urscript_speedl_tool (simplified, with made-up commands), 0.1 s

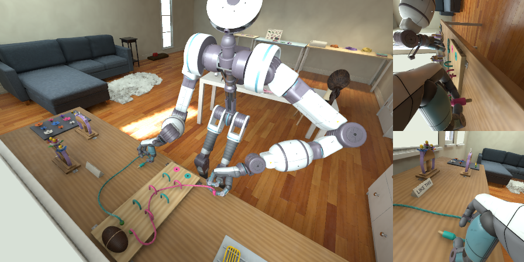R -265 780 764, -23 93 -30, -79 0 61, 16, tips 24 33 133, 26 84 135, 9 54 93. L 121 756 532, -46 57 -68, 83 1 -56, 4, tips 24 -39 134, 27 -71 135, 9 -56 81. Base. Camera 813, 3 59 81, 100 -5 0

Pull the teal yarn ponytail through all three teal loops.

right: speedl(in_tool([0.009, 0.009, 0.043, 0.00, 0.00, 0.00]), a=5)
right: rq_move(221)
right: set_thumb([0.000, 0.000, 0.000])
right: set_index([0.000, 0.000, 0.000])
right: set_middle([0.000, 0.000, 0.000])
left: speedl(in_tool([0.000, 0.000, 0.000, 0.00, 0.00, 0.00]), a=5)
left: rq_move(255)
left: set_thumb([0.000, 0.000, 0.000])
left: set_index([0.000, 0.000, 0.000])
left: set_middle([0.000, 0.000, 0.000])
set_base([0.000, 0.000, 0.00])
